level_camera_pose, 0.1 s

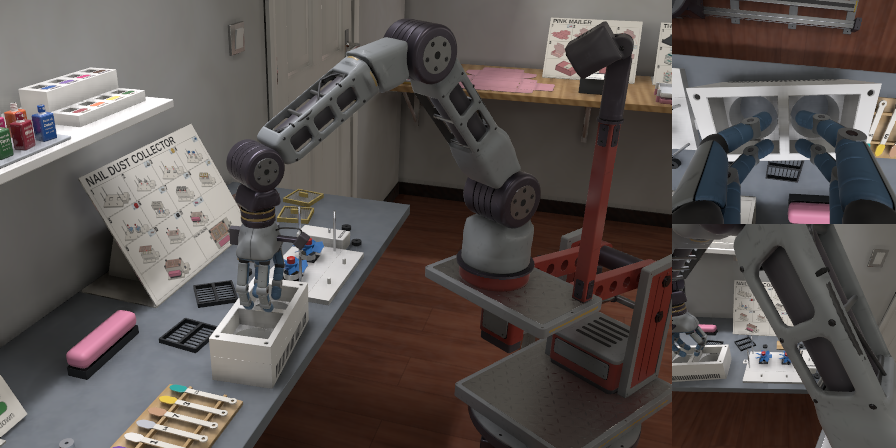R -132 641 1127, 1 100 0, -24 0 -97, 26, tips 18 -21 147, 18 21 147, -18 21 146, -18 -21 147. Base. Camera 1530, 0 40 92, 100 0 0
R467660532501600500476500403026t500500500i500500500m500500500r500500500 B500500500

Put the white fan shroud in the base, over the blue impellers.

R467661532500600500476500403026
